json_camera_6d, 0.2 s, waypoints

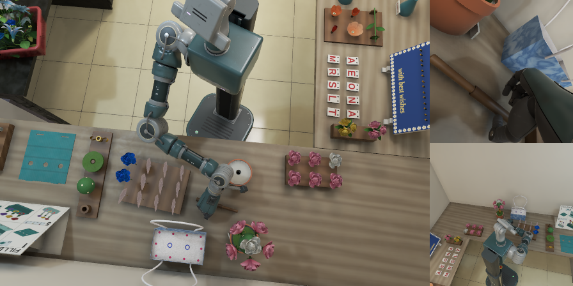R -32 266 1200, -24 22 95, -28 92 -29, 24, tips 16 18 107, 17 70 108, 7 44 72, -10 41 63, -22 39 57. Base. Camera 1238, 0 -22 -97
{"arm": {"position": [-0.032, 0.266, 1.200], "rotation": [0.930, 0.333, 0.153, -0.281, 0.916, -0.285], "gripper": 0.024, "thumb": [0.016, 0.018, 0.107], "index": [0.017, 0.070, 0.108], "middle": [0.007, 0.044, 0.072], "ring": [-0.010, 0.041, 0.063], "little": [-0.022, 0.039, 0.057]}, "base": [0.000, 0.000, 0.000]}

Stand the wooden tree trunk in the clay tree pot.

{"arm": {"position": [-0.004, 0.273, 1.197], "rotation": [0.931, 0.333, 0.152, -0.281, 0.916, -0.286], "gripper": 0.022, "thumb": [0.017, 0.021, 0.107], "index": [0.017, 0.071, 0.108], "middle": [0.007, 0.044, 0.074], "ring": [-0.010, 0.041, 0.065], "little": [-0.021, 0.039, 0.058]}, "base": [0.000, 0.000, 0.000]}
